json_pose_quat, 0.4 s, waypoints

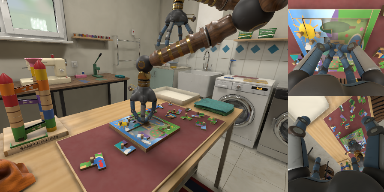R 599 -399 440, 0 0 -100, 0 100 0, 195, tips 0 -110 179, 109 0 179, 0 109 179, -109 0 179. L 619 -98 51, 0 0 -100, 54 -84 0, 7, tips 0 13 178, 13 0 179, 0 -14 179, -14 0 178. Camera 261 460 388, 51 -80 -30, -84 -54 3
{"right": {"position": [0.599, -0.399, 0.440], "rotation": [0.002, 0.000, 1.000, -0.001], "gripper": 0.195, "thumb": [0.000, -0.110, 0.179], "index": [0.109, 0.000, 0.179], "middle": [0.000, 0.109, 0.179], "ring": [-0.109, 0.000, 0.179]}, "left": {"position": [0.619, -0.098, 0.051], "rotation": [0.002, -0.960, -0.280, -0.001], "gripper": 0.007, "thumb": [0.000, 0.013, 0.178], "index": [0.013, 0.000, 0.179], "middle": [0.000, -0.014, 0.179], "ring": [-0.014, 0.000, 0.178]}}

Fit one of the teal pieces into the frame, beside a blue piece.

{"right": {"position": [0.600, -0.399, 0.440], "rotation": [0.001, 0.000, 1.000, -0.001]}, "left": {"position": [0.620, -0.097, 0.053], "gripper": 0.016, "thumb": [0.000, 0.019, 0.179], "index": [0.019, 0.000, 0.179], "middle": [0.000, -0.019, 0.179], "ring": [-0.019, 0.000, 0.179]}}
